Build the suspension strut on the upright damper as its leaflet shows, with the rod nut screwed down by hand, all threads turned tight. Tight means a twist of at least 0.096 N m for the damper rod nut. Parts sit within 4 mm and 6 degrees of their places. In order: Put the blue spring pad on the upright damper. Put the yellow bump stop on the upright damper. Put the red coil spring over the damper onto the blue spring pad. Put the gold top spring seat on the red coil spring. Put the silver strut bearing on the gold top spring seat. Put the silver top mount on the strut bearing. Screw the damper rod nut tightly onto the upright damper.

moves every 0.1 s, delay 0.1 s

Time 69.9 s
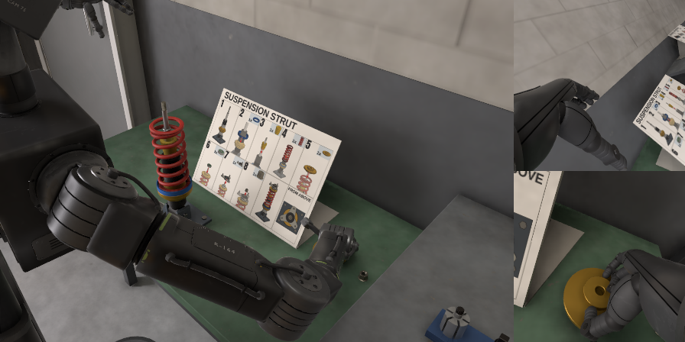C536 R550700439475593528575500566030t514510591i513569591m505537563r492534556l482533550e515630349 L409589539559581492419557487081t513510603i518411604m503410605r489410602l476412586e325604492

Ri501488500
Rt500507500i500499500m500500499
Rt499506498i501495497m500500498r500500498l501500498
Rt500511497i502490496m500500497
R499500499t499512496i502487495r500500497
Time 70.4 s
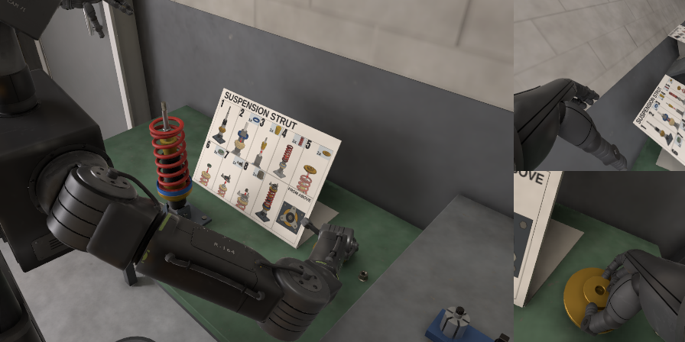C536 R550700439475593528575500566024t514514591i513565591m505537562r492534555l482533550e515630349 L409589539559581492419557487081t513510603i518411604m503410605r489410602l476412586e325604492

R499496499t500512497i502487496m500500497l501500498
R499492499t500510498i502489497r500500498
R500486499t500506499i501492499m500500497r500500498l500500498
R500483499t500505499i500494499r500500498l500500498
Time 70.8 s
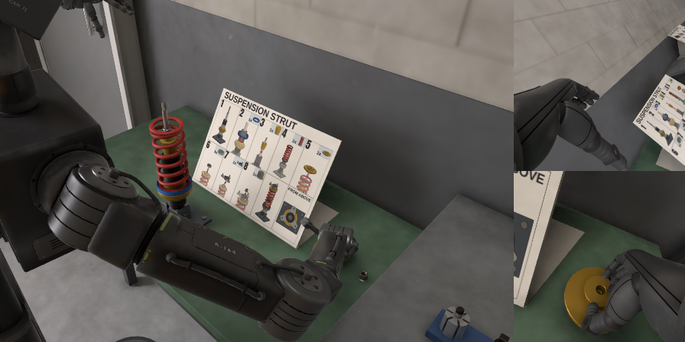C536 R550699439475593528575500566024t513515591i514565591m505537558r492534552l483533547e515629348 L409589539559581492419557487081t513510603i518411604m503410605r489410602l476412586e325604492

R500481499i500494499m500500497r500500498l500500498
R500483499t501506499i501493498r500500498l500500498
Rt501508498i501492497m500500498r500500498
Rt501509498i501490497m500500498r499500498l500501498
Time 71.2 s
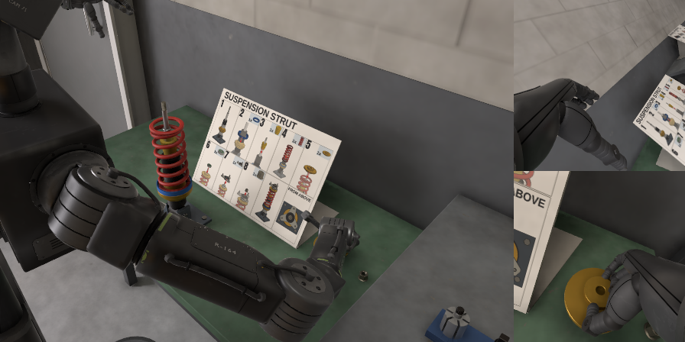C536 R550694439475593528575500566024t513514591i513565592m505537555r492534550l482533545e516627346 L409588539559581492419557487081t513510603i518411604m503410605r489410602l476412586e325604492

Rt501510498i501489497
Rt501512497i502488496m500501498r500501498
Rt501513497i502487496r500501499l500501499
hold
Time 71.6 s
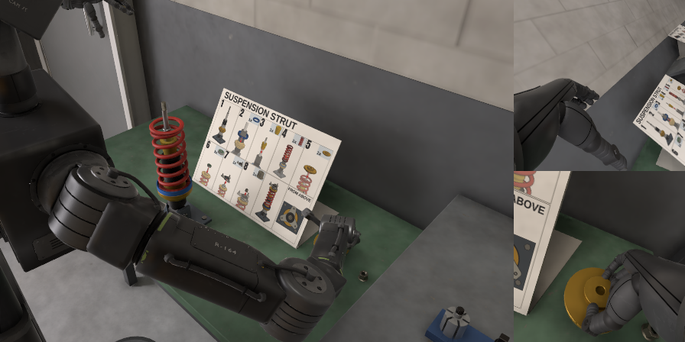C536 R550693439475593528575500566024t513514591i513564591m505538553r492535548l482534543e516627346 L409589539559581492419557487081t513510603i518411604m503410605r489410602l476412586e325604492

Rr500501499
R499499499
R499499500
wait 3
R499484499
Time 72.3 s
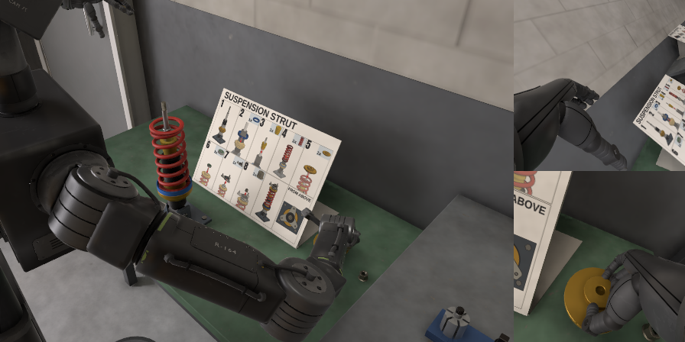C536 R550693439475593528575500566024t513514591i513564591m505538553r492535547l482535543e516627346 L409589539559581492419557487081t513510603i518411604m503410605r489410602l476412586e325604492

R499468499
R498449500e508477488
R495438500500499500500
R490431502500497500500
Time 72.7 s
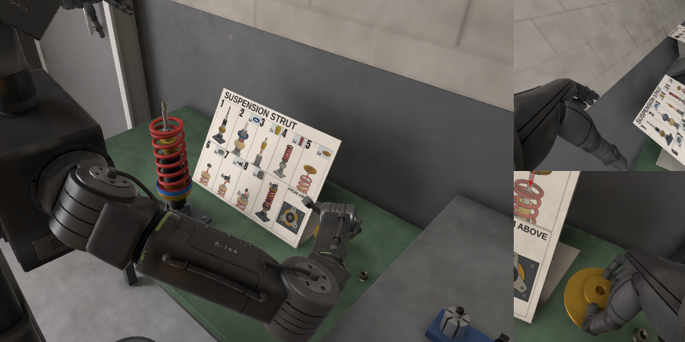C536 R549680440476593528575500566024t513514591i513564591m505538553r492535547l482535543e518621343 L409589539559581492419557487081t513510603i518411604m503410605r489410602l476412586e325604492

R485429503500496501500
R480430506500495501500t502513496r499501500
R475431508500494501500
R469434509500492500500
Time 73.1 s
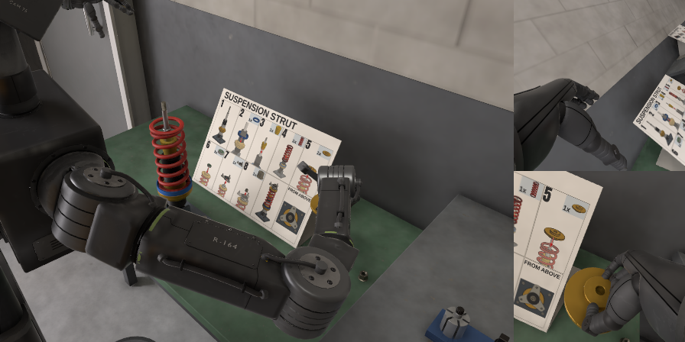C536 R544657441474593527572500570024t514514591i513564591m505538553r491536547l482535543e520613340 L409588539559581492419557487081t513510603i518411604m503410605r489410602l476412586e325604492

R464436511500491500500e506478506
R459440512500490501500e506479509
R456443514500489501500e507478515
R451448515500488501500
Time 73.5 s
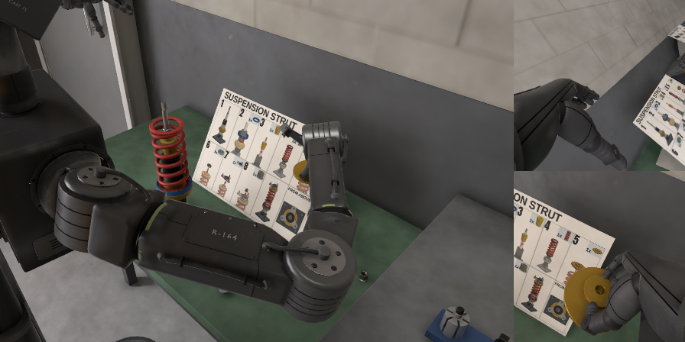C536 R531636446471593524564500577024t514515591i513564591m505538553r491536547l482535543e522606342 L409588539559581492419557487081t513510603i518411604m503410605r489410602l476412586e325604492

R448451516499487501500
R445454517499486501500
R443457518500486501500
R440461519500485500500
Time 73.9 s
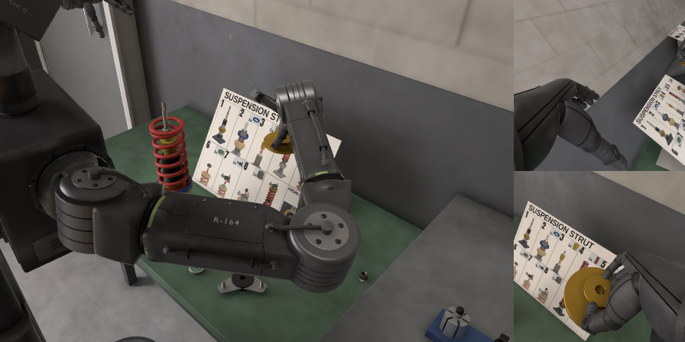C536 R513621451468593519552501586024t514515591i513564591m505538553r491536547l482535543e524601350 L409589539559581492419557487081t513510603i518411604m503410605r489410602l476412586e325604492

R439464520500485500500
R437467520500485501500e501477541
R437470520500485501500e498471541
R435474520500484501500e496473542
